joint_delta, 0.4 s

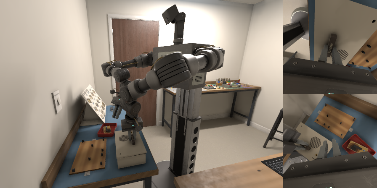R joints 79 19 -97 117 -71 -47 -25, 510 -54 175, 51 24 -82, 43 -91 0, 16. L joints 86 15 -117 96 -54 0 61, 470 86 89, -9 -16 -98, 94 -33 -3, 15. Torso joints 886. Base. Camera 762 638 518, -52 -81 -27, -84 54 0

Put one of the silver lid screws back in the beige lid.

R501500500501498501502500 L494513488512533478487485 T499 B500500500
